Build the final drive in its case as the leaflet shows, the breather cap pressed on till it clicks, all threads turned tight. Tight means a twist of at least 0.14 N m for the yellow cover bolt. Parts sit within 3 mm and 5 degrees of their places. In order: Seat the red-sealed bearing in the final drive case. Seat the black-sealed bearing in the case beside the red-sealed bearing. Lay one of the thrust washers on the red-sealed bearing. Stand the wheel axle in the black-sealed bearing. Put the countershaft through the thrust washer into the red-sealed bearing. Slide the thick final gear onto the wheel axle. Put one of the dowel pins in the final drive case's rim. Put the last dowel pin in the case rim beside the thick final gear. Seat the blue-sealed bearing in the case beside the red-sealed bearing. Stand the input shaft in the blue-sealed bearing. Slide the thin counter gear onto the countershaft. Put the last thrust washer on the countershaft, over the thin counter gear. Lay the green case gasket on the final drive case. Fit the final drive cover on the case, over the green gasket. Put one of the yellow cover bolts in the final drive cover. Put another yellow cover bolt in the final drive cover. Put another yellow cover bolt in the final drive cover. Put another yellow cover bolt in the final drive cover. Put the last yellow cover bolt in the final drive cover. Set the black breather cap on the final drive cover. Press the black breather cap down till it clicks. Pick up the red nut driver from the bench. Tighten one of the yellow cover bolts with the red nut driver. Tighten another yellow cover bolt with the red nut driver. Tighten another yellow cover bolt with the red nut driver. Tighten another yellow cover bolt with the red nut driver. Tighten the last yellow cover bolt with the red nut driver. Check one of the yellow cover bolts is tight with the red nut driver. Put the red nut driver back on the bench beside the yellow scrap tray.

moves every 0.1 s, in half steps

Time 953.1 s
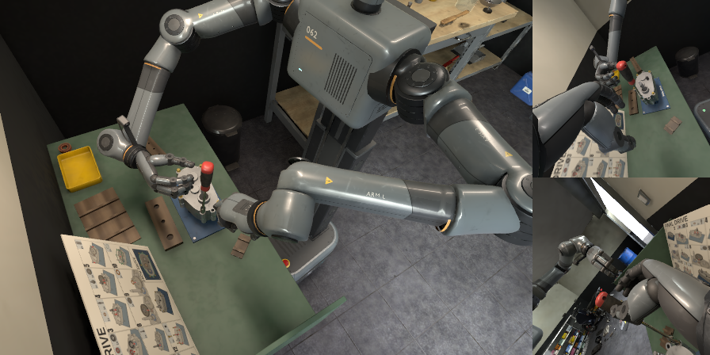C555 R470668364600500508508500400028t517524624i526569625m506569624r485570621e457629453 L505663328500600501579501438058t517490624i527416624m506416624r487460567e609597308

hold
hold
Rt500498500i500502500m500502500r500501500
Rt500494500i501506500m500506500r499506500
Rm500506500
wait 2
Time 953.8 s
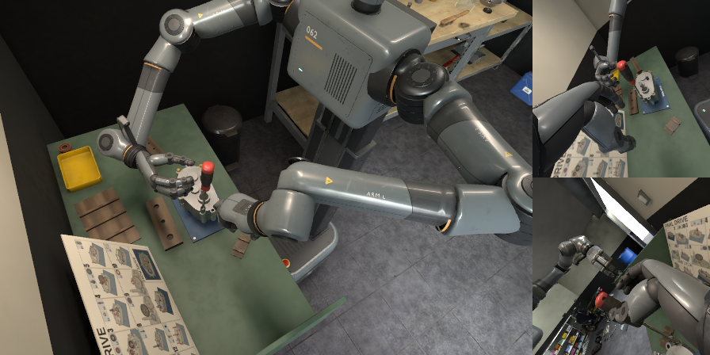C555 R470668364600500508508500400040t517519624i526575625m506575624r485576621e457629453 L505663328500600501579501438058t517490624i527416624m506416624r487460567e609597308

hold
hold
R508500501500502500500
R518500501500506500500
R522500504500508500500
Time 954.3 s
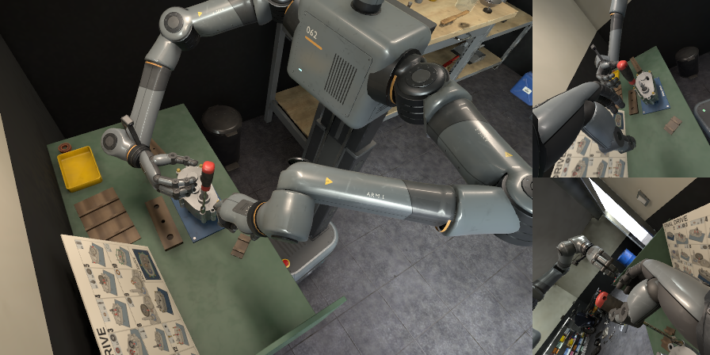C555 R472668364600500505505500400040t517518624i526575625m506576624r485576621e456629455 L505663328500600501579501438058t517490624i527416624m506416624r487460567e609597308

R524498504500508500500
R526498502500508500500
R526500502500508500500
R524500502500508500500
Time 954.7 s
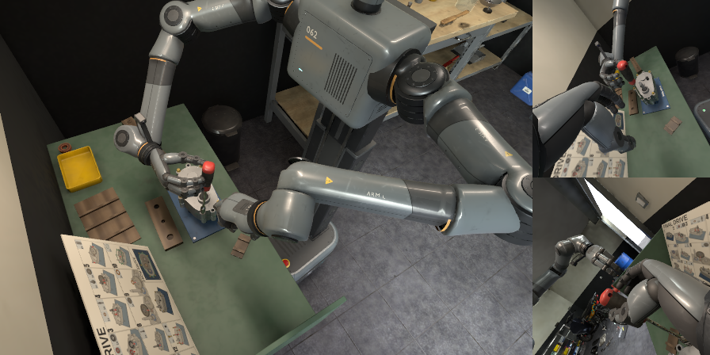C555 R478668365600500499499500400041t517518624i526575625m506576624r485576621e455628461 L505663328500600501579501438058t517490624i527416624m506416624r487460567e609597308

R524500502500508500500
R522500502500506500500
R518498501500506500500
R510498501
